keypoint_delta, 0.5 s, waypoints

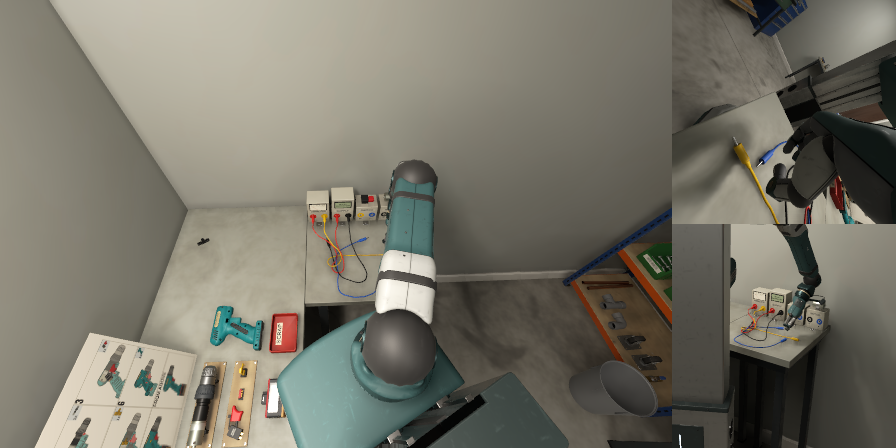R 190 900 546, -33 94 -9, 19 -2 -98, 10, tips 17 29 106, 18 64 107, 6 44 74. Base. Camera 950, 0 80 60, 100 0 0

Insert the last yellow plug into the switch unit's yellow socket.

R521527514502502500499500499t500499500i500500500m500500500 B500500500
